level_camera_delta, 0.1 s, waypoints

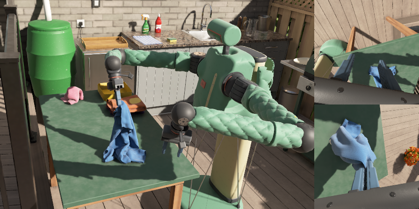R -151 749 1532, 21 87 -45, 36 -49 -79, 4. L 107 744 1102, -11 96 24, -99 -14 8, 51. Base. Camera 1856, 3 44 90, 100 -7 0

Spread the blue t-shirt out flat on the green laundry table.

R466586574499500500496 L500500500501500499500 B500500500
